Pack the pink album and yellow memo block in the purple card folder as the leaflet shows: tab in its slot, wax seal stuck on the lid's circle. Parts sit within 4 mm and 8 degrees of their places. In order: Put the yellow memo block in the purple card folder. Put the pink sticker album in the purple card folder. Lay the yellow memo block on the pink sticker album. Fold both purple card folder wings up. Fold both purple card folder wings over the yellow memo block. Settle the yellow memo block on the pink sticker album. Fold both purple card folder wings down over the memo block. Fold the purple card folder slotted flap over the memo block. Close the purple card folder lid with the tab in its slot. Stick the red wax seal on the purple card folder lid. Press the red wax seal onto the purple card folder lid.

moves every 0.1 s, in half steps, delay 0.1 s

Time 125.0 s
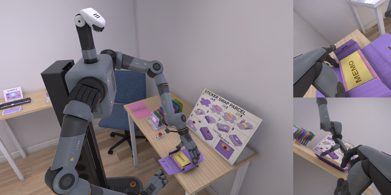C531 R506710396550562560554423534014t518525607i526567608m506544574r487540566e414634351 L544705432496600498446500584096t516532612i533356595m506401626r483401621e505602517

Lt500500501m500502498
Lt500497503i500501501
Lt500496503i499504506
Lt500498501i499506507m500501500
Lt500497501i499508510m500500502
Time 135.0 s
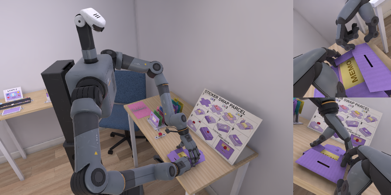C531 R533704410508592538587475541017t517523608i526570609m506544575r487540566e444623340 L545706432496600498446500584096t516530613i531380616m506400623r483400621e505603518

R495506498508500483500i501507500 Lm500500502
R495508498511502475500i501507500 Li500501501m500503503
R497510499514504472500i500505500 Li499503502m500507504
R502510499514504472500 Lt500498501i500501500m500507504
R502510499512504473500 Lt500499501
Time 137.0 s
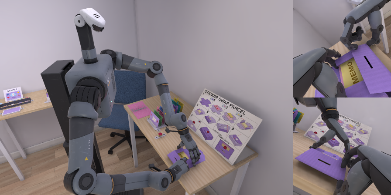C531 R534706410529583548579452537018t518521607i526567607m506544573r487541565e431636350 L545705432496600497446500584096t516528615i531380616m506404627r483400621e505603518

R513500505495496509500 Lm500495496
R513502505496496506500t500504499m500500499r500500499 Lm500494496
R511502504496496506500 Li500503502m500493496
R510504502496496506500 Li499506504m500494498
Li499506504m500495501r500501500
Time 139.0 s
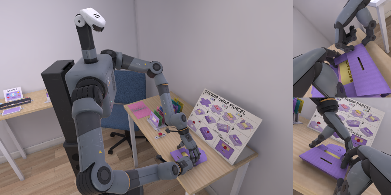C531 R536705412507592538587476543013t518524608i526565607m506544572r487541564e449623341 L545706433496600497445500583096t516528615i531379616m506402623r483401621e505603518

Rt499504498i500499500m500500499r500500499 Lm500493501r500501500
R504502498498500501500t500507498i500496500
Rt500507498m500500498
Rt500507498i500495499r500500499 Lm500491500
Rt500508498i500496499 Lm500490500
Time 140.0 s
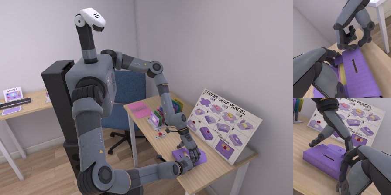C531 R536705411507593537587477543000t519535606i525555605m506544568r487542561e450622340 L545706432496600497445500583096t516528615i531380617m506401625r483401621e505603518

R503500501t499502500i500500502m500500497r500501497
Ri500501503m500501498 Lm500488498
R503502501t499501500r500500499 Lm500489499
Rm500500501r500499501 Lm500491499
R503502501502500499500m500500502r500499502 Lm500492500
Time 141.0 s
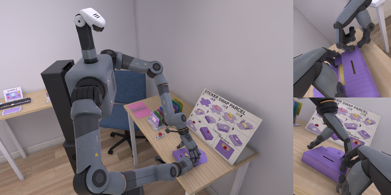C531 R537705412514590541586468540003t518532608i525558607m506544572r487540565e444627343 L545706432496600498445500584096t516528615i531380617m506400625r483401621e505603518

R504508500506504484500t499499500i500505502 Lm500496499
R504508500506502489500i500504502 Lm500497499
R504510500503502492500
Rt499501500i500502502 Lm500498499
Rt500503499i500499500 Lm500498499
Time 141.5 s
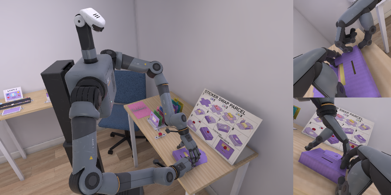C531 R538705412525586544583457536009t517529608i525564609m506544575r487541567e437635348 L545706432496600498445500584096t516528615i531380617m506401624r483401621e505603518

Rt500506498i499496499m500500498r500500498
R502506499m500500497r500500497 Lm500497500
Lm500497501
Rm500500498 Lm500496501
Rr500500499 Lm500496501
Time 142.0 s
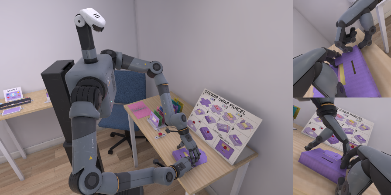C531 R538705412525586544583457536009t517528608i525563608m506544572r487541564e436635349 L545706432496600498445500584096t516529614i531381617m506402625r483401621e505603518

Re501506497 L493506499m500495501e505492491
R504504498e501510493 Lm500494501e508494494
Re501514487 Lm500493500e509498496
Re500516485 Lm500492499e510498498
Re501518487 Lm500492498e507500497
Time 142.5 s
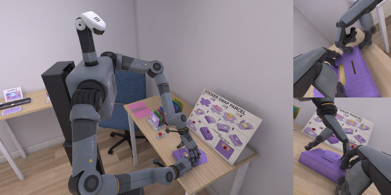C531 R538705412525586544583457536009t517528608i525563608m506544571r487541563e436637347 L545705432496600498445500584096t516529614i530381618m506402626r483401621e506602518

R503506497e501514488 L494510496m500491497e507500495
Re502512490 Lm500491496e506498493
hold
Lm500491498
Lm500491500
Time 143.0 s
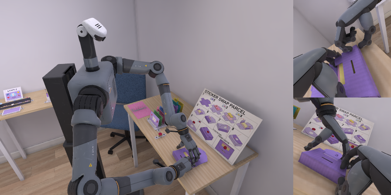C531 R538705412525586544583457536009t517528608i525563608m506544571r487541563e435640344 L545706432496600497445500583096t516529614i531380617m506401623r483401621e507604520

Lm500494501r500499500
Lm500496501
Lm500497502
hold
Li501492495
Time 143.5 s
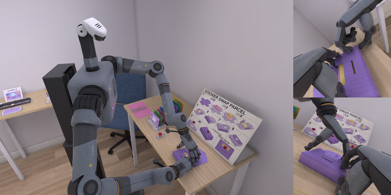C531 R538705412525586544583457536009t517528608i525563608m506544571r487541563e435640344 L545706432496600497445500584096t516529614i530381617m506401625r483400621e507603519

Li501494496m500495500
Li501494496m500494499
R502506499 Li501494495m500495498
Li501492494m500496498
Li501491493m500498498
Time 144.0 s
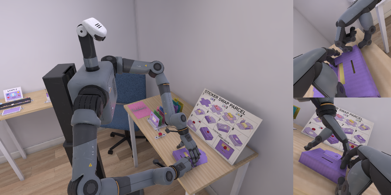C531 R538705412525586544583457536009t517528608i525563608m506544571r487541563e435640344 L545706432496600498445500584096t516529614i531372611m506399624r483400621e507603519

Li501491492m500500499
Li501494494m500503502
Li501495495m500506504
L495504498i501495495m500507504
Li501495495m500507504
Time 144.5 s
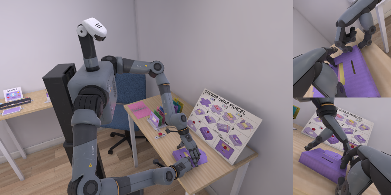C531 R538705412525586544583457536009t517528608i525563608m506544571r487541563e435640344 L545706432496600498445500584096t516529614i533362602m506400625r483400621e507603519

Lm500508503
L493510499m500508501
Lm500508499
R504508498 L496510502m500503498
L500506504m500501498
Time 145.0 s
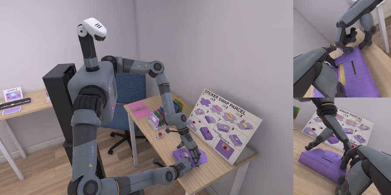C531 R538705412525586544583457536009t517529608i525563608m506544571r487541563e435640344 L545706432496600497446500584096t516529614i533358598m506402626r483400621e507603519

R502510499 L506492508503500501500m500501497
L512474508500498500500m500500498
L525464498496490495500m500499500
L539464479493480488500
L554474465488474483500i500500499m500499502
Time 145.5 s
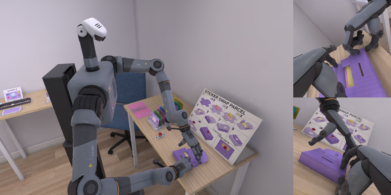C531 R538705412525586544583457536009t517529608i525564608m506544571r487541563e435640345 L549700432499600496441503581096t516529614i533358598m506401623r483400621e507600521

L567484453487472481500
L560500452491478484500i500499499
L541520460493486490500
L523524472496492495500
hold
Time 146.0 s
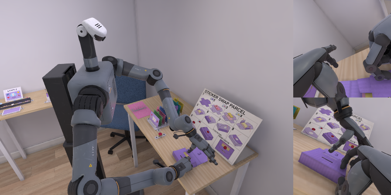C531 R538705412525586545583457536008t517529608i525564608m506544571r487541563e435640345 L562699421512599488428517567096t516529614i533357596m506401625r483400621e504615516

L504504498
hold
hold
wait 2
L504504498
hold
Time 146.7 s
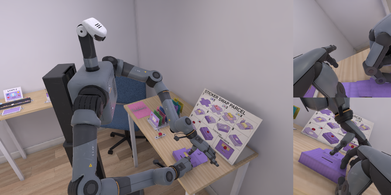C531 R538705412525586544583457536008t517529608i525564608m506544571r487541563e435640345 L563700420513598488428518567096t516529614i533357597m506401625r483400621e503617515

hold
hold
L499504494
R499510498 L498508490
R497510499 L499508492
R497510499 L503508497
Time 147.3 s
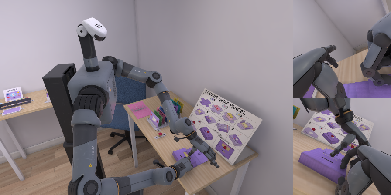C531 R538705412525586545583457536008t517529608i526564608m506544571r487541563e435640345 L563701419513598488428518567096t516529614i533357597m506401625r483400621e503618513

L501508497e499500494
L499508498e500500496
L503504501
L505502502t500502498
L507502501t500503498
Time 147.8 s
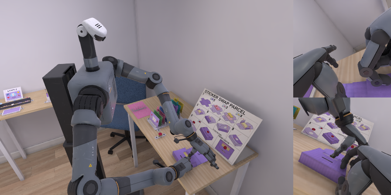C531 R538705412525586545583457536008t517529608i526564608m506544571r487541563e435640345 L563702418513598488428517567096t516529614i533357597m506401625r483400621e503619512

hold
L503502501
L503500501t500499500
Lt500499501
hold
hold
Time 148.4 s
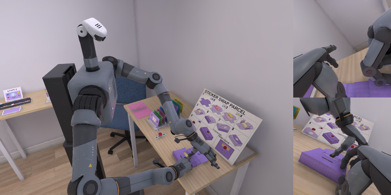C531 R538705412525586545583457536008t517530608i526564608m506544571r487541563e435640345 L564702419513598488428517567096t516529614i533357597m506401625r483400621e503619512

L499500498t500502499
L499500498500498500500
L499502498t500503498
L499506498t500504497
hold
L502506499t500502498
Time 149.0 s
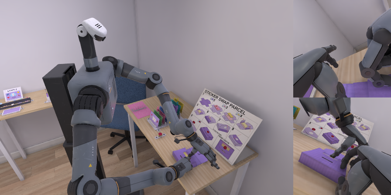C531 R538705412525586545583457536008t517530608i526564608m506544571r487541563e435640345 L563703418513598488427517566096t516531613i533357597m506401625r483400621e503619512

L503506501
L503504503t500499501
L505502502t500498502
L505502502t500497502
Lt500496503
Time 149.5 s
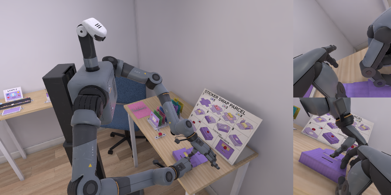C531 R538705412525586545583457536008t517530608i526564608m506544571r487541563e435640345 L564703418512599489427517566096t516532612i533357597m506401625r483400621e503619511

hold
hold
L504504500t500498501
L506504499
Lt500501499
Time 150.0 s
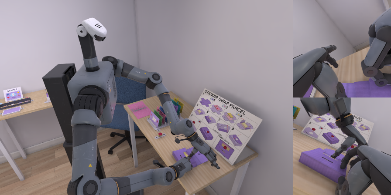C531 R538705412525586545583457536008t517530608i526564608m506544571r487541563e435640345 L564703419512599489427517566096t516527615i533357597m506401625r483400621e503619511

L505504502t500502499
Lt499504498
L504504500t499504497
Lt499505496
hold
L502500499498500496500t499504498
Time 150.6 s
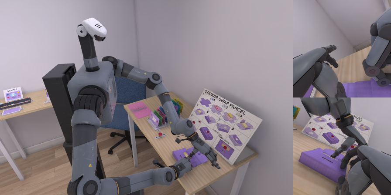C531 R538705412525586545583457536008t517530608i526564608m506544571r487541563e435640345 L565703419512599489427517566096t516528614i533357597m506401625r483400621e503619511

L506490499495496493500t499504497
L507478501491490489500t500503498
L501478502486488482500t500503498
L493478499481488478500
L492480497481488476500t500500501
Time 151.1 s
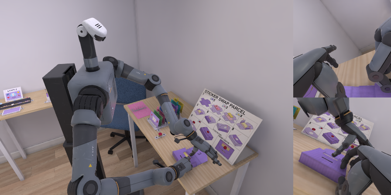C531 R538705412525586545583457536008t517530608i526564608m506544571r487541563e435640345 L566699419521596484425527561096t515531613i533357597m506401625r483400621e500625516

L492484492483488477500e462554513
L497492488489492485500e475534498
L502496484495498493500e488516488
L505498482t499508495e497506484
L506500484e504498485
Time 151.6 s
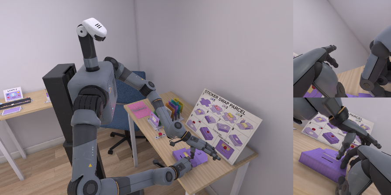C531 R538705412525586545583457536008t517530608i526564608m506544571r487541563e435640345 L565695417537589475426545550096t516524617i533357597m506401625r483400621e492637518

L500502491505506507500
L496504500511510515500
L492508506513510520500
L488512507514510522500
L485514506516508521500t501501500
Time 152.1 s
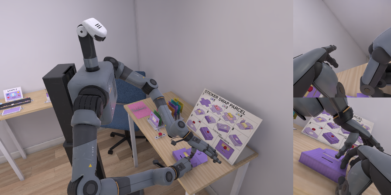C531 R538705412525586545583457536008t517530608i526564608m506544571r487541563e435640344 L564696415528594479426535557096t515531613i533357597m506401625r483400621e497630517

L487512506515504520500
L493508503509502511500t500501499
L497504503
hold
hold
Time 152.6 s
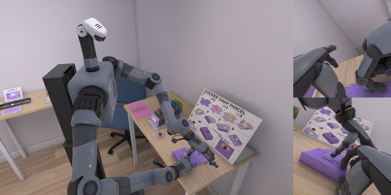C531 R538705412525586545583457536008t517530608i526564608m506544571r487541563e435640345 L560699417515598487425520564096t515530613i533357597m506401625r483400621e502621515

L502506499503500501500
L501510497503500503500
L502510499
L503508501501500502500
L504506500
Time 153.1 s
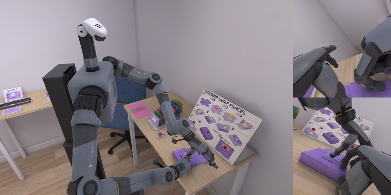C531 R538705412525586545583457536008t517530608i526564608m506544571r487541563e435640344 L560700417514598489425518564096t515531613i533357597m506401625r483400621e502621513

Lt500499501
L507502501t500497502
Lt501495503
Lt500495503
Lt500499501
